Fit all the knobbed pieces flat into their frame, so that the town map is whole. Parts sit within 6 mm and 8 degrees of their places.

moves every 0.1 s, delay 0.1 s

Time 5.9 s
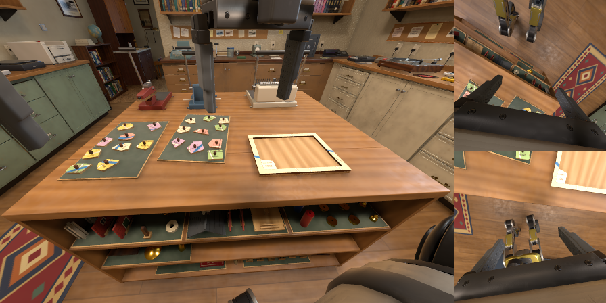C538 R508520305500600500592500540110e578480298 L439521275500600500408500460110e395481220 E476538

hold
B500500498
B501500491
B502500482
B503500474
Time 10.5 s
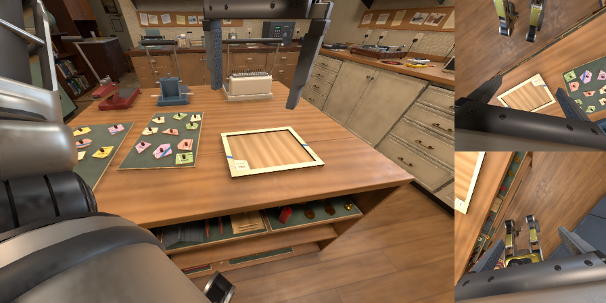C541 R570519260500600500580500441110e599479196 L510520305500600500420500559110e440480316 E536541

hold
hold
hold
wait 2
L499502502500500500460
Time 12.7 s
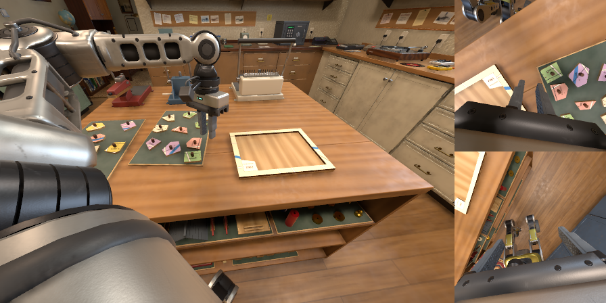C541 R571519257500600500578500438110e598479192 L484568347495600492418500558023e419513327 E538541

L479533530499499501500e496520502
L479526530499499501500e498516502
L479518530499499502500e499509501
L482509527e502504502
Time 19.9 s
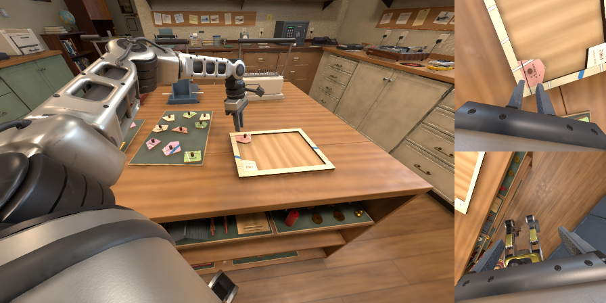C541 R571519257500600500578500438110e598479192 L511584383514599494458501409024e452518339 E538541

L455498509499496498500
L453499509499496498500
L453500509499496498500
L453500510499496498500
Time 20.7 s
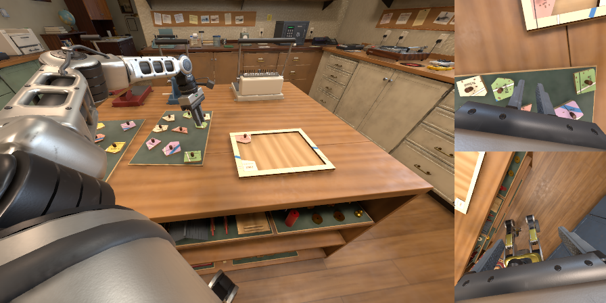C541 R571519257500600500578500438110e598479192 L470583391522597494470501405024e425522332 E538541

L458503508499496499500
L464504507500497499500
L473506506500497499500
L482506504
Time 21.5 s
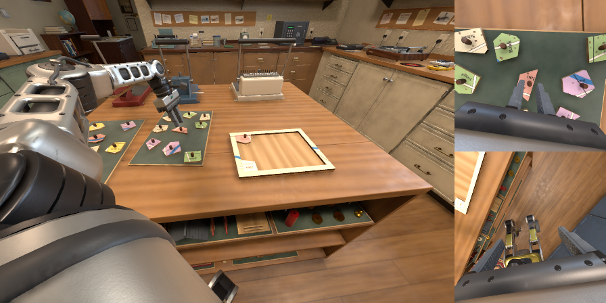C541 R571519257500600500578500438110e598479192 L448587396525597494477500403024e419526329 E538541

L500501500
hold
hold
hold
L501505499
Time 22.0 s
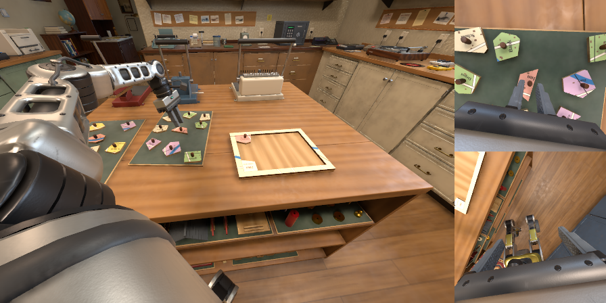C541 R571519257500600500578500438110e598479192 L448587396525597494477500403024e419526329 E538541

L501510499499500500500
L501513499
L501512500
L500509500
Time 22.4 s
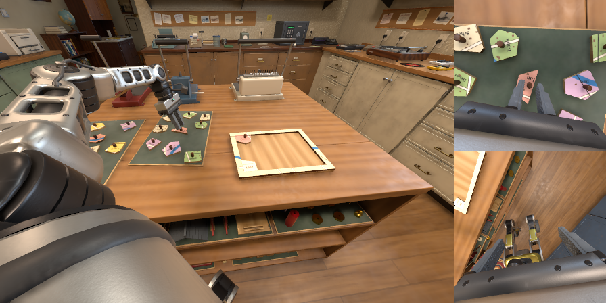C541 R571519257500600500578500438110e598479192 L448591396525597493477499403024e419527329 E538541

L500506500500500500476
hold
hold
hold
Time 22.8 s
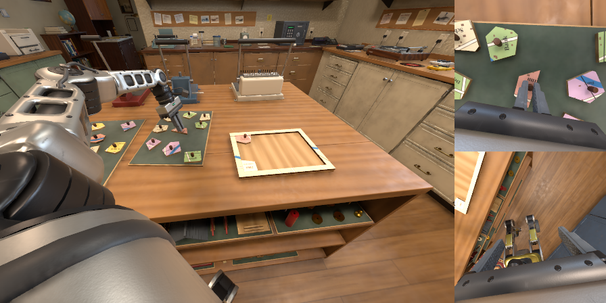C541 R571519257500600500578500438110e598479192 L448593395525597493477499403010e420528330 E538541

hold
L500496501
L501492500
L503486499500502500500
L505482497500503500500
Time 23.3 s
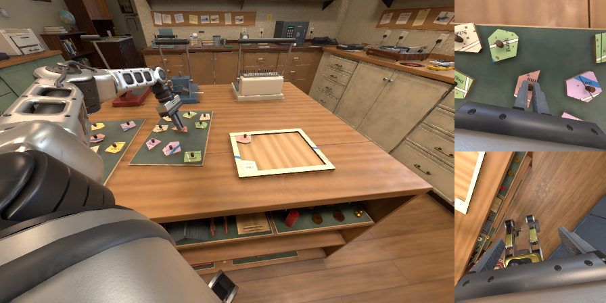C541 R571519257500600500578500438110e598479192 L449591395525597493476499403010e420527329 E538541

L514481493500507500500
L522483489500511500500
L531486485500516500500e504491501
L538490481500519500500
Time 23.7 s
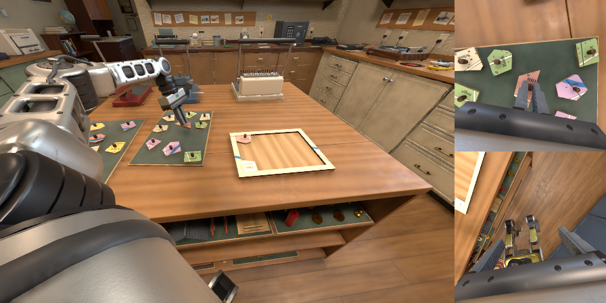C541 R571519257500600500578500438110e598479192 L456583392524597491464500407010e419525329 E538541

L542495479500521500500
L543499478499522500500
L543500478499522500500
L544500479500522500500e521493509
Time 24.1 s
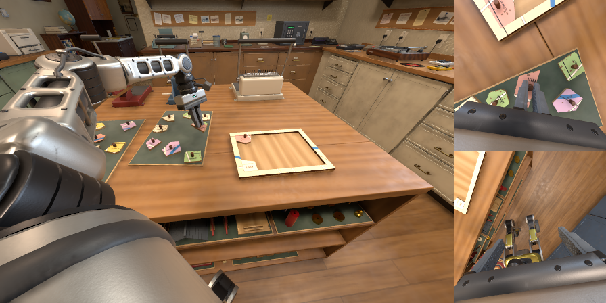C541 R571519257500600500578500438110e598479192 L475581382519597483436499424010e424523331 E538541

L543500479500522500500e524491509
L543499478500522499500
L543500478500522499500
L542501479500521500500
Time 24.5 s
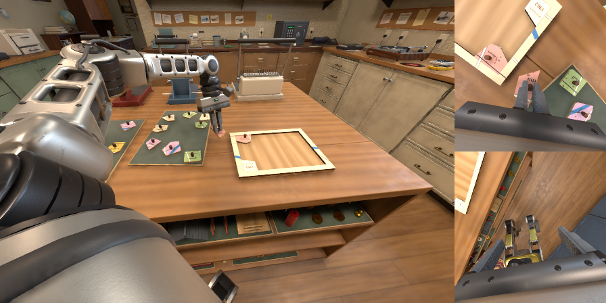C541 R571519257500600500578500438110e598479192 L494581373513597478414500450010e433519335 E538541

L538502482500519500500
L533504484500517500500
L525505488499513500500
L517505492500508500500
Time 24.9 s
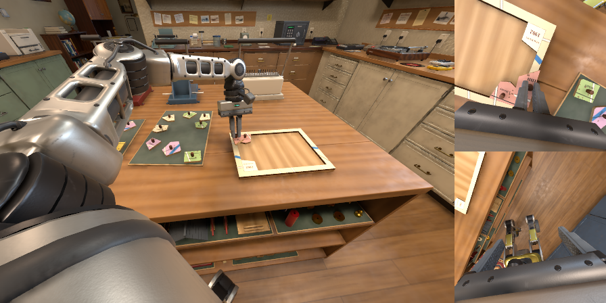C541 R571519257500600500578500438110e598479192 L510582365505597475403499476010e446519338 E538541

L510506496500504499500
L505506498500503499500e504499500
L502505499
hold
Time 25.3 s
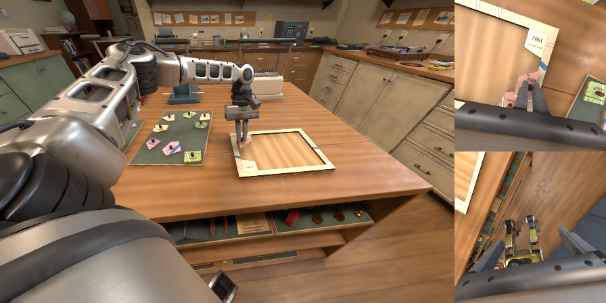C541 R571519257500600500578500438110e598479192 L514585363504597474402500483010e451520339 E538541

L499502500
hold
hold
hold
L500504501500499500500
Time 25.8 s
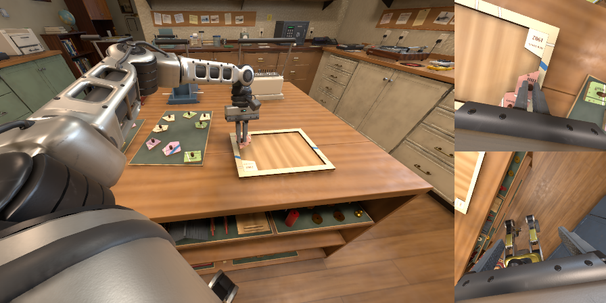C541 R571519257500600500578500438110e598479192 L514586363504597474402500483010e451520339 E538541

L500509501
L500511501500499500500
L500510500
L500509500
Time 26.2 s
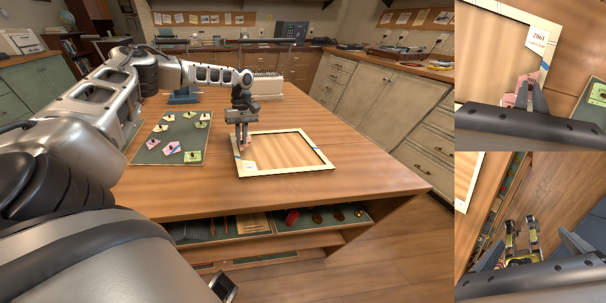C541 R571519257500600500578500438110e598479192 L514589363505597474402500481010e451521339 E538541

L499507500
L499505500
L499504500
L499503500
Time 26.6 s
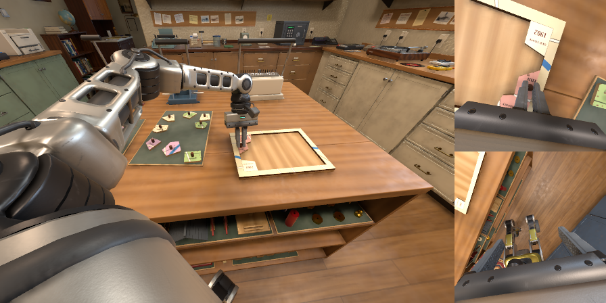C541 R571519257500600500578500438110e598479192 L513592363505597475402500481010e451523339 E538541

L500502501
L500502500
hold
hold
L500500500
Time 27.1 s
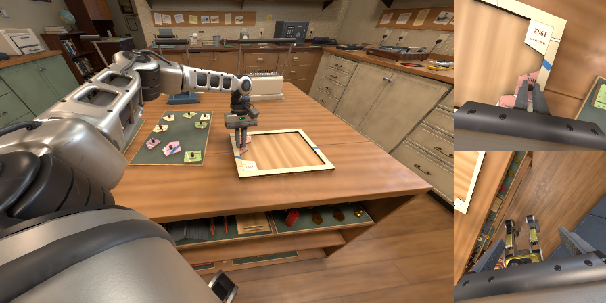C541 R571519257500600500578500438110e598479192 L513593363505597474402500481010e452523339 E538541

hold
hold
hold
L500500500500500500514
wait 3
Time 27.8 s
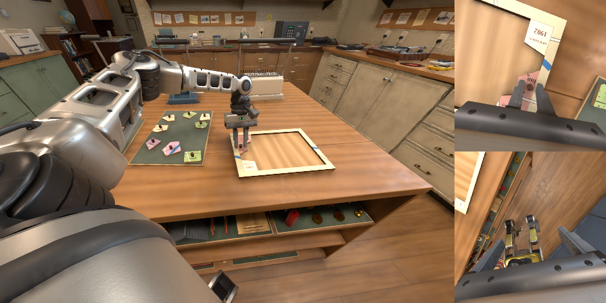C541 R571519257500600500578500438110e598479192 L513593363505597474402500481024e451523339 E538541

L500499500
L500495500
L499490500
L496485500500501500500
L490482501500504500500
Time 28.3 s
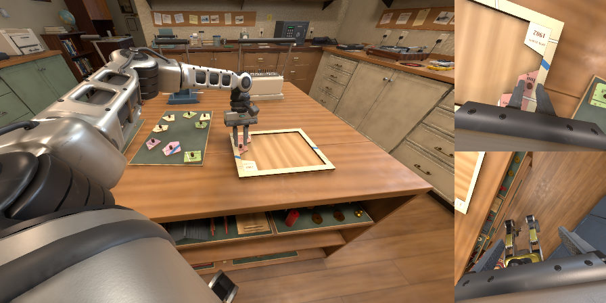C541 R571519257500600500578500438110e598479192 L513590363505597475402500481024e451522339 E538541

L481483502500509500500
L469488503500514501500
L458492504500518500500
L451496505500521500500e470499493
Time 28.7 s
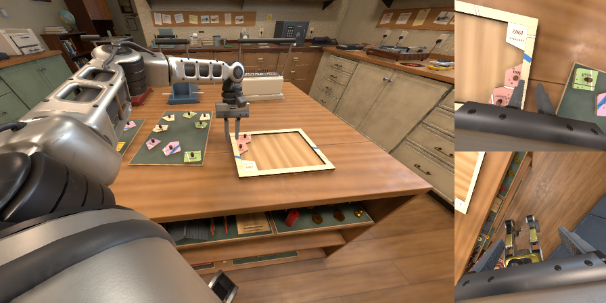C541 R571519257500600500578500438110e598479192 L502583364500597474400500498024e445520338 E538541

L447499505500523500500e469499491
L446500505500524501500
L446500506500524501500
L446500506500524500500
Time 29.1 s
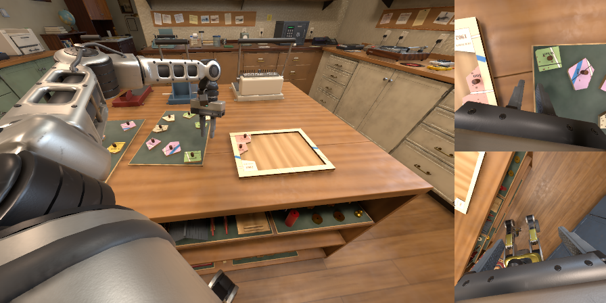C541 R571519257500600500578500438110e598479192 L479582367491597476405499532024e431521334 E538541

L446500506500524500500
L446500506500524500500
L446500507500524501500
L446500507500524501500
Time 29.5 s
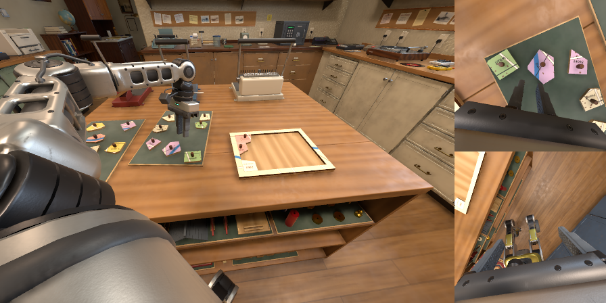C541 R571519257500600500578500438110e598479192 L455582370484597481423500564024e417524327 E538541

L446500506500524500500
L446500506500524500500
L447500507500524501500
L447500507500524501500
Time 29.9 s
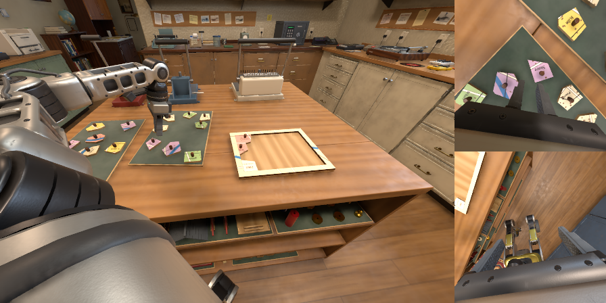C541 R571519257500600500578500438110e598479192 L431582373478597488451500587024e406529319 E538541

L447500507500524501500
L447500507500524500500
L447501507500525500500e488514481
L447501507500525501500
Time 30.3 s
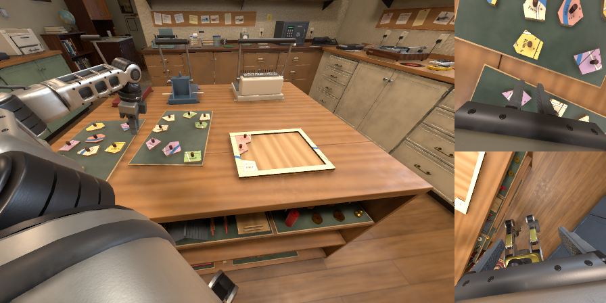C541 R571519257500600500578500438110e598479192 L407582376475597496485500599024e398534310 E538541

L448500507500524501500
L448500507501524500500
L447500507501524500500
L450501507500524501500
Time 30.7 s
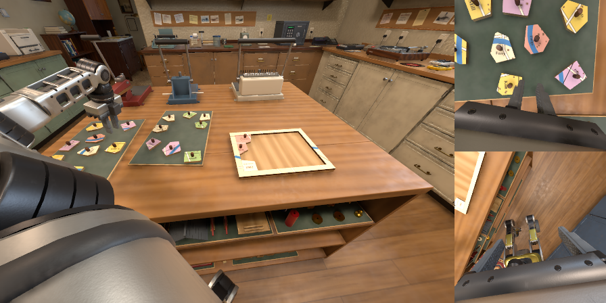C541 R571519257500600500578500438110e598479192 L383583379476597506522499598024e394538304 E538541

L456503507500521501500
L464505506501517500500
L474505505501513500500
L483505503500509501500
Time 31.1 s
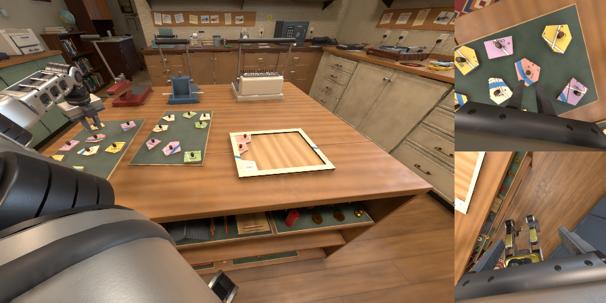C541 R571519257500600500578500438110e598479192 L365584381479597513549499587024e394537304 E538541

L490505502500505501500
L495504502501503500500
L499503501
L500502500500500500500
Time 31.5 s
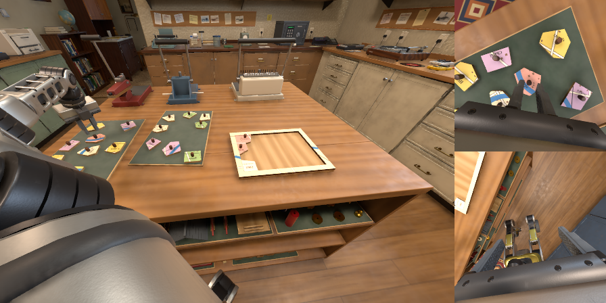C541 R571519257500600500578500438110e598479192 L361586382479597515555499583024e395537305 E538541

hold
hold
L500505500e501505500
L499510501500500501500
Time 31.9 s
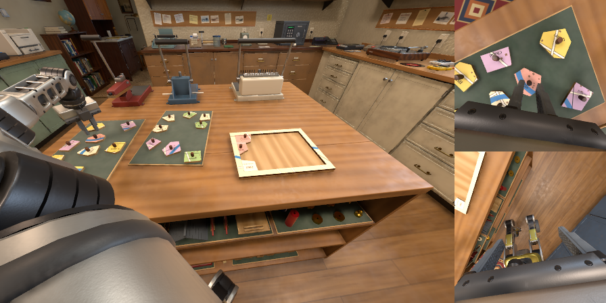C541 R571519257500600500578500438110e598479192 L361587382479597515555499583024e395537305 E538541

L498513501
L499513500
L500510500
L500506500
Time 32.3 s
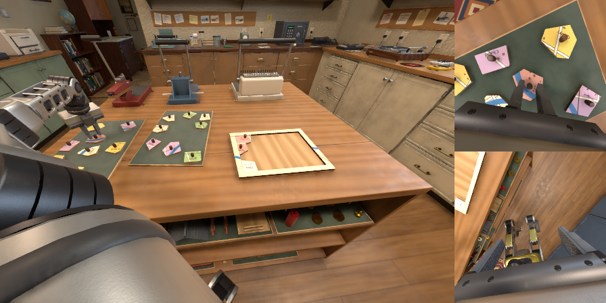C541 R571519257500600500578500438110e598479192 L361593382478596515555500583024e395539305 E538541

hold
hold
L500500500500500500476
hold
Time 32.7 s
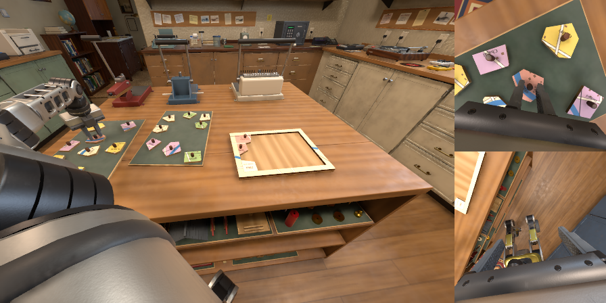C541 R571519257500600500578500438110e598479192 L361594382478596515555500583022e395539305 E538541

hold
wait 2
L500496500
L501492500
L503486499
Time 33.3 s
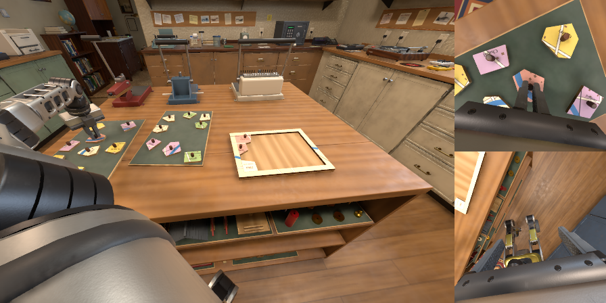C541 R571519257500600500578500438110e598479192 L361593382478596515555500583010e395539305 E538541

L506482499
L516482497
L526483495
L537486493499501500500
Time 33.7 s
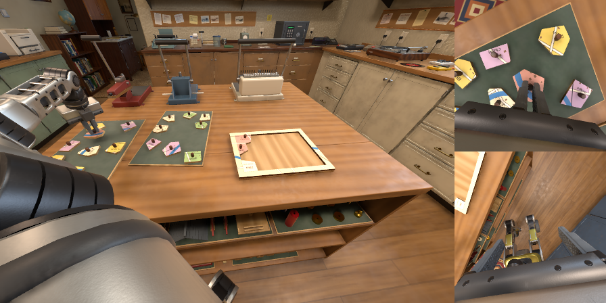C541 R571519257500600500578500438110e598479192 L364586382478596515555500583010e394539304 E538541

L545490492
L550495491e497507492
L552499491500501499500e498507494
L553501491e499503497
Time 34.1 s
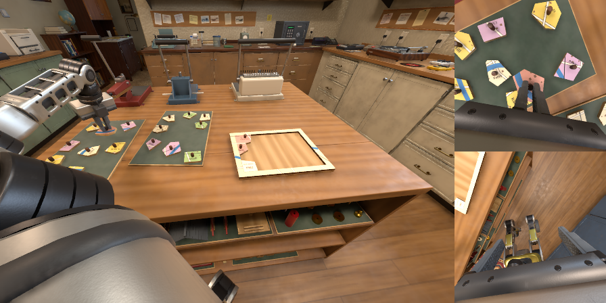C541 R571519257500600500578500438110e598479192 L383581378478596515556501583010e392541299 E538541

L553501491e501500502
L553501491499501499500e503499506
L554500491
L554500491500501500500
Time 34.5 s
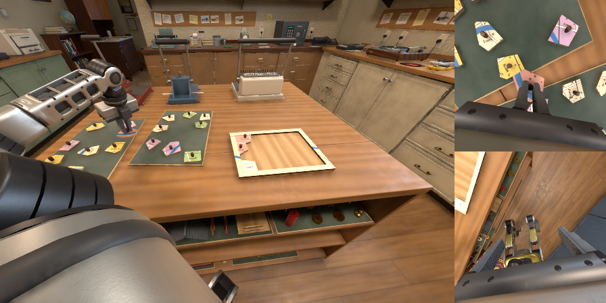C541 R571519257500600500578500438110e598479192 L406581374478596515557500582010e392542299 E538541

L553501491
L552501491499501499500
L552500491
L553500491500501499500
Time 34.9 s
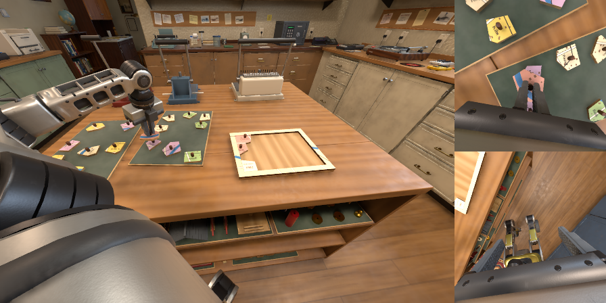C541 R571519257500600500578500438110e598479192 L430581370478596515558500581010e396537306 E538541

L553500491
L552500490500501500500
L552500491499502500500
L552500491e532481527
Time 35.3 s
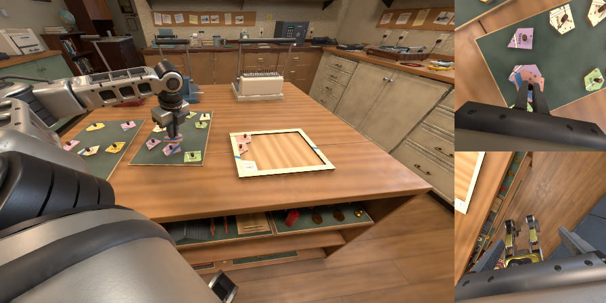C541 R571519257500600500578500438110e598479192 L453581365478596516559500581010e404530317 E538541

L552500491e535481526
L552499491e538482524
L553500491500501499500e541485522
L552500491e543486519
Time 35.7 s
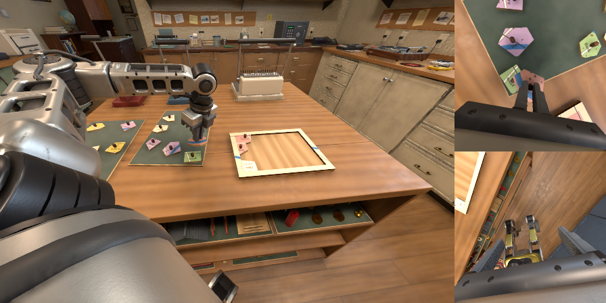C541 R571519257500600500578500438110e598479192 L476581361479596515560501580010e420522329 E538541

L552500491500501499500e546487516
L552500491500501500500
L551500491500501500500
L546502492
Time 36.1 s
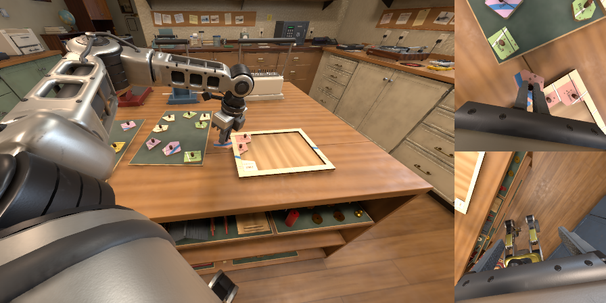C541 R571519257500600500578500438110e598479192 L499581357479596516561501579010e441516336 E538541

L540504493500501499500
L530505495
L520505496
L512506498
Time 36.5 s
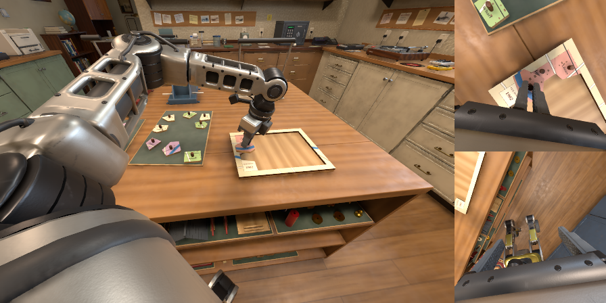C541 R571519257500600500578500438110e598479192 L517583354479597516562501578010e458516338 E538541

L506506499
L502505500
L500503500
L500502500
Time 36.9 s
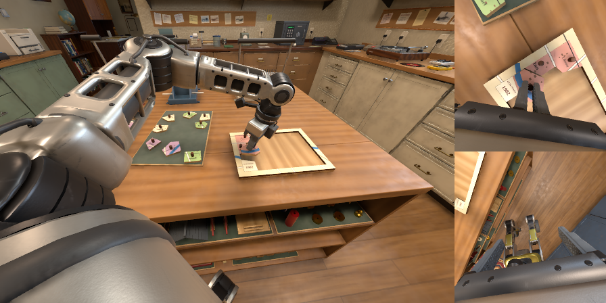C541 R571519257500600500578500438110e598479192 L521585353480597516562500578010e461517339 E538541

hold
hold
hold
L500504500
L500508500
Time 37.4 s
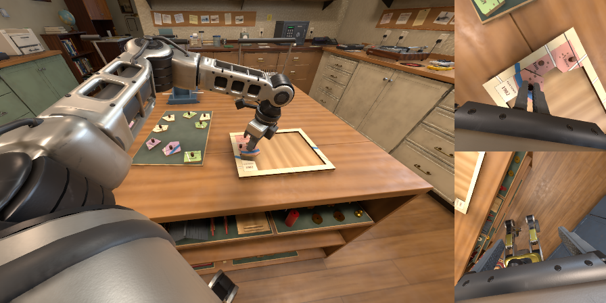C541 R571519257500600500578500438110e598479192 L521586353480597516562500578010e461518339 E538541

L500510500e502501500
L500510500
L500509500
L500508500500501500500
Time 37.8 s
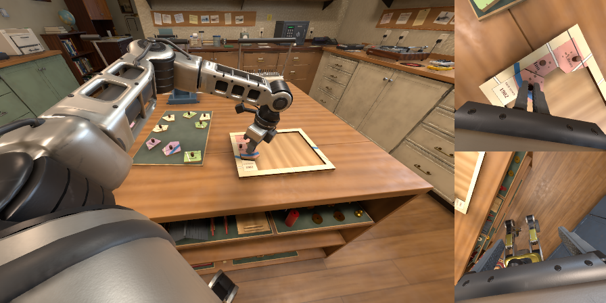C541 R571519257500600500578500438110e598479192 L521589353480597516562500578010e462519339 E538541

L500505500
L499504499
L499503499
L499502500
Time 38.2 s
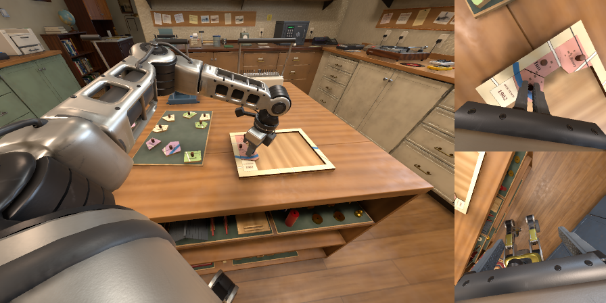C541 R571519257500600500578500438110e598479192 L520592353480597516563500578010e462520339 E538541

hold
hold
L499501500500500500514
hold
hold
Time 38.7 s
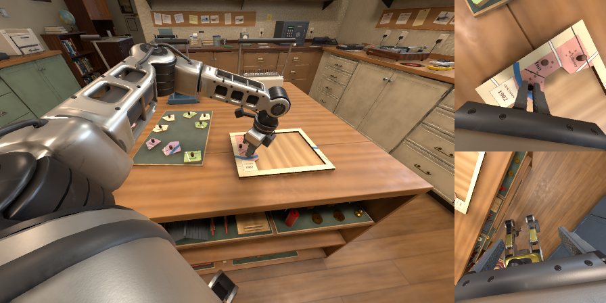C541 R571519257500600500578500438110e598479192 L520593353480597516563500578024e462520339 E538541

hold
L501497500
L501493500
L499488500
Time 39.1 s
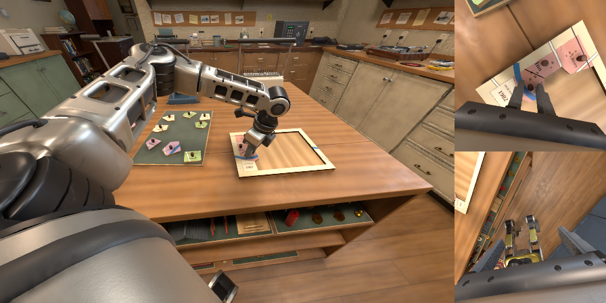C541 R571519257500600500578500438110e598479192 L520592353480597516563500578024e462520339 E538541

L496484500
L488482500500499500500
L478484500500498500500
L468488499500497500500
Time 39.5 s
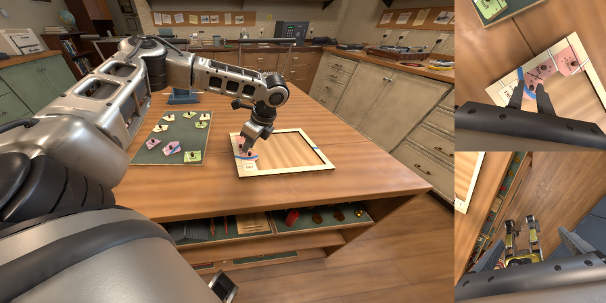C541 R571519257500600500578500438110e598479192 L516585353480597516562500578024e458517339 E538541

L458493499500497500500e459496495
L450497499500497500500
L447499498500496501500
L446500498500496501500
